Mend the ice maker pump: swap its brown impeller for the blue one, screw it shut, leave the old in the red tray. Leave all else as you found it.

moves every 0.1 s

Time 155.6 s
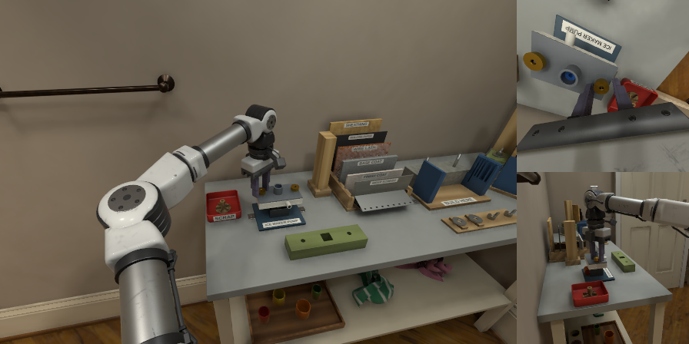C533 R504618395500600500441500419035e454572321

R500500500499435500500
R500499500499435500500
R500500500500435500500
R500500500500435500500
R500500500500435500500
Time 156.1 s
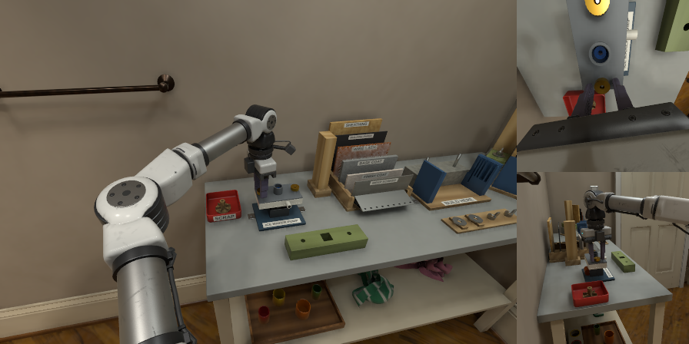C533 R504618395500600500547500412035e454569320

R500500501500435499500
R500500500500436500500
R500500500499435500500
R501500500499435500500
R500500500499435500500
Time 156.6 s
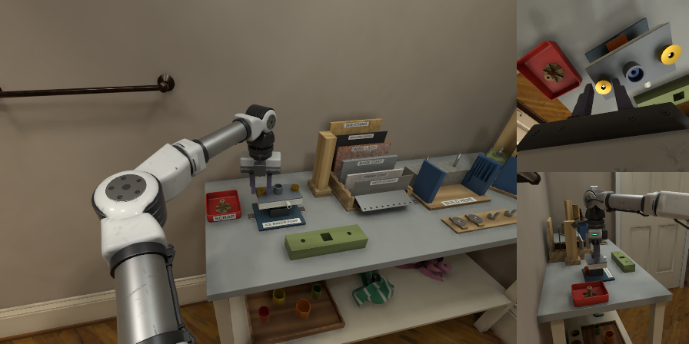C533 R504618395500600500600500504035e455566320

R500500500500435500500
R500500500500435500500
R500500500500435500500
R500500500499436500500
R500500500499442500500e502495500
